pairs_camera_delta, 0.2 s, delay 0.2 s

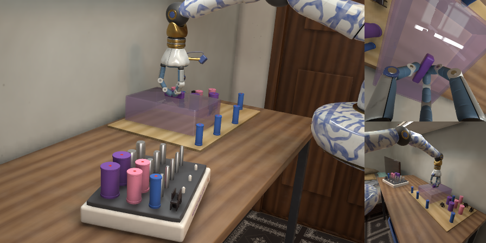R -29 -97 1355, -6 95 32, -50 25 -83, 13, tips 0 -21 146, 9 8 143, -8 8 144. Base. Camera 445, 6 -95 -31

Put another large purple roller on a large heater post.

position x=+0 y=+3 z=+1 rotation rx=+0.0 ry=+0.0 rz=+0.1 grip=-13 thumb thumb_x=+0 thumb_y=+7 thumb_z=-3 index index_x=-2 index_y=-3 index_z=-2 middle middle_x=+3 middle_y=-4 middle_z=-2 | base forward=+0 left=+0 turn_left=+0.0
